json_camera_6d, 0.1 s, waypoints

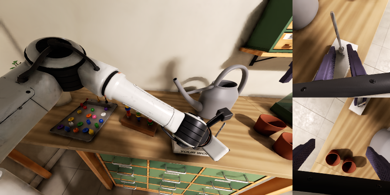R 418 -16 223, 0 82 57, -24 -56 80, 128. L 264 176 395, 64 40 65, 43 52 -74, 28. Base. Head 6 35. Camera 442, 0 -82 -57
{"right": {"position": [0.418, -0.016, 0.223], "rotation": [-0.971, 0.137, -0.195, -0.238, -0.557, 0.796], "gripper": 0.128}, "left": {"position": [0.264, 0.176, 0.395], "rotation": [0.635, -0.756, -0.160, 0.430, 0.518, -0.740], "gripper": 0.028}, "base": [0.000, 0.000, 0.000], "head": [0.104, 0.611]}

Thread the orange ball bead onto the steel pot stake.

{"right": {"position": [0.418, -0.016, 0.223], "rotation": [-0.969, 0.142, -0.204, -0.248, -0.555, 0.794], "gripper": 0.128}, "left": {"position": [0.220, 0.150, 0.362], "rotation": [0.634, -0.758, -0.153, 0.441, 0.517, -0.733], "gripper": 0.028}, "base": [0.000, 0.000, 0.000], "head": [0.112, 0.609]}
